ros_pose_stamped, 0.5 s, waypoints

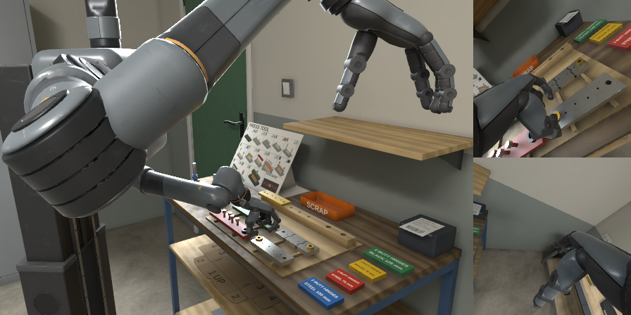R 543 -267 528, 0 0 -100, 100 0 0, 96, tips 17 -13 122, 29 106 123, 6 107 125, -18 107 121. L 365 267 56, 3 2 -100, -81 -59 -4, 17, tips 17 -23 107, 26 -70 109, 6 -44 74, -13 -40 66. Base. Camera 390 -766 590, -9 96 -27, 100 9 -3
right_pose: {position: {x: 0.5434, y: -0.2670, z: 0.5282}, orientation: {x: 0.707, y: 0.707, z: 0.000, w: 0.000}}
right_gripper: {position: 0.0960}
right_thumb: {thumb_x: 0.0168, thumb_y: -0.0127, thumb_z: 0.1219}
right_index: {index_x: 0.0291, index_y: 0.1060, index_z: 0.1235}
right_middle: {middle_x: 0.0056, middle_y: 0.1070, middle_z: 0.1246}
right_ring: {ring_x: -0.0180, ring_y: 0.1068, ring_z: 0.1211}
left_pose: {position: {x: 0.3654, y: 0.2668, z: 0.0564}, orientation: {x: -0.891, y: 0.454, z: -0.010, w: 0.016}}
left_gripper: {position: 0.0172}
left_thumb: {thumb_x: 0.0169, thumb_y: -0.0230, thumb_z: 0.1074}
left_index: {index_x: 0.0261, index_y: -0.0699, index_z: 0.1087}
left_middle: {middle_x: 0.0056, middle_y: -0.0435, middle_z: 0.0744}
left_ring: {ring_x: -0.0131, ring_y: -0.0403, ring_z: 0.0664}
base: {forward: 0.0000, left: 0.0000, turn_left: 0.000}

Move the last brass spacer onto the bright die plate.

right_pose: {position: {x: 0.5443, y: -0.2670, z: 0.5278}, orientation: {x: 0.707, y: 0.707, z: 0.000, w: 0.000}}
left_pose: {position: {x: 0.5070, y: 0.2261, z: 0.0449}, orientation: {x: -0.891, y: 0.454, z: -0.009, w: 0.015}}
left_thumb: {thumb_x: 0.0170, thumb_y: -0.0235, thumb_z: 0.1074}
left_index: {index_x: 0.0259, index_y: -0.0697, index_z: 0.1087}
left_middle: {middle_x: 0.0056, middle_y: -0.0437, middle_z: 0.0747}
left_ring: {ring_x: -0.0132, ring_y: -0.0403, ring_z: 0.0667}
